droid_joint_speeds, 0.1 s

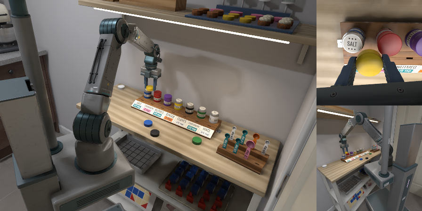R joints -48 36 -17 87 11 58 -1, 516 336 958, 1 0 -100, 49 -87 0, 45. Torso joints 495. Base. Camera -134 -684 1544, 50 71 -50, 84 -55 6

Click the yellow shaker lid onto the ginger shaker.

[0.36, -0.01, -0.06, -0.01, 0.01, 0.03, -0.22, 0.68, 0.000, 0.000, 0.000, 0.00]
